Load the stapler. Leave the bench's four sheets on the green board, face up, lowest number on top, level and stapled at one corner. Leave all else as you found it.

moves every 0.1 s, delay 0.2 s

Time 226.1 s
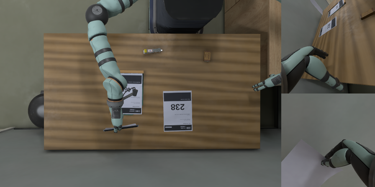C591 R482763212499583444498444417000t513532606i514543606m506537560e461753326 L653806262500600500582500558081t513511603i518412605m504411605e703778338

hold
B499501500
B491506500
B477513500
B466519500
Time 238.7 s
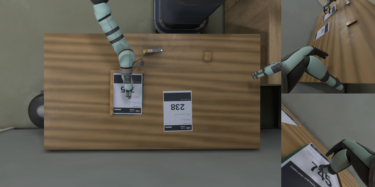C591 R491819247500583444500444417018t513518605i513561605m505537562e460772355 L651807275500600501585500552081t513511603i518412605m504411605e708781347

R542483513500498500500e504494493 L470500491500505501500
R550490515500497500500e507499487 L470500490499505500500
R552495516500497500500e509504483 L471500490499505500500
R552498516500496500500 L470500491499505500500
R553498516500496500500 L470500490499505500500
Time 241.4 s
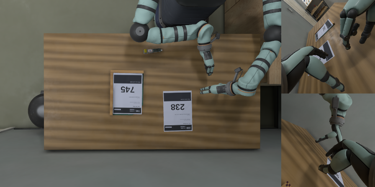C591 R587810275511583445516444419018t513518605i513561605m505537562e504785318 L592810253499600500598501520081t513511603i518412605m504411605e655782314

R496502496 B536482454
B537481453
B530484461
B518490476
hold
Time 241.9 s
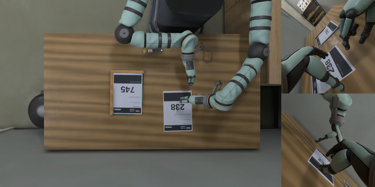C591 R561811261504583445505445417018t513518605i513561605m505537562e484785315 L563811239499600501600500507081t513511603i518412605m504411605e633783292

hold
hold
hold
hold
hold
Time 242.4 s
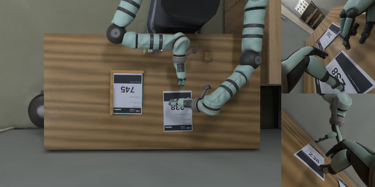C591 R553809260501583444502444417018t513518605i513561605m505537562e478785315 L554809238499600499600501503081t513511603i518412605m504411605e627783286

hold
hold
hold
hold
R500500499499500500500 L499512501
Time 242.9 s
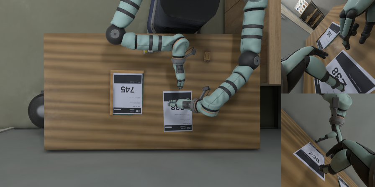C591 R553810259501583444502444417018t513518605i513561605m505537562e477785315 L553810237499600500600501503081t513511603i518412605m504411605e627783286

R500501498497500500500 L499524502
R500501497496500500500 L500527503
R500501497496499500500 L500524502
R500501498497499500500 L500520502
R500501498498500500500 L501516502
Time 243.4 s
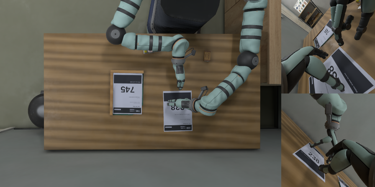C591 R552811258501581441502441419018t513518605i513561605m505537562e478786315 L553818237499600500600501503081t513511603i518412605m504411605e627788287

L500508502
R500499501
L501500501
hold
hold
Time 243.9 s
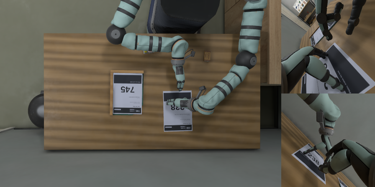C591 R553812256502579439503439421018t513518605i513561605m505537562e477787315 L553825237499600500600501503081t513511603i518412605m503411605e627792287

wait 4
Lt500497501i500502500
Lt501492501i500500499m500509500
Lm500516500
Li501496498m500512500
Lm500505500
Lm500499501
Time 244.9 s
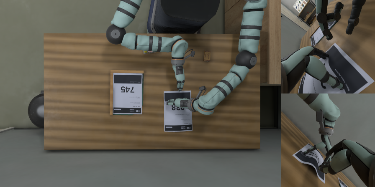C591 R552812257502579439502439421018t513518605i513561605m505537562e477787315 L553825237499600500600501503078t514507604i517416606m504416605e627792287

hold
hold
hold
Li500498499m500496500
Lm500494500
Lm500492500
